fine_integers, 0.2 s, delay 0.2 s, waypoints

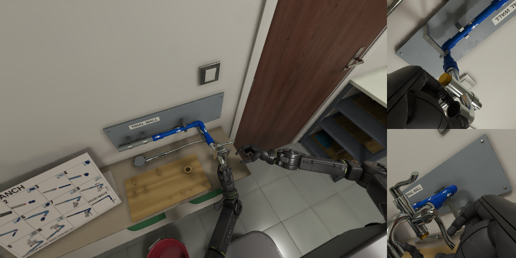R 479 -28 143, 1 97 -23, 98 4 20, 16, tips 12 20 104, 13 59 105, 5 37 62, -8 34 56, -18 33 50. L 457 64 148, 11 1 99, -99 10 11, 8, tips 16 -26 104, 12 -56 104, 6 -37 54, -8 -33 49, -18 -34 44. Base. Camera 229 274 826, 55 -21 -81, -38 -93 -2
47877,-2830,14272,-12688,-15417,-12236,1563,1243,1981,10436,1265,5900,10505,546,3709,6202,-833,3377,5561,-1809,3297,4978,45658,6428,14770,775,988,14707,763,1620,-2639,10397,1241,-5635,10447,563,-3690,5420,-796,-3327,4895,-1773,-3356,4381,0,0,0

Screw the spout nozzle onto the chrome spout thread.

47885,-2827,14265,-12694,-15425,-12229,1532,1272,2061,10392,1259,5829,10499,539,3732,6070,-839,3480,5434,-1743,3304,4882,45713,6541,14736,735,1149,15821,0,1594,-5892,8731,1840,-2627,9010,563,-3788,5259,-892,-3498,4742,-1792,-3517,4233,17,48,11
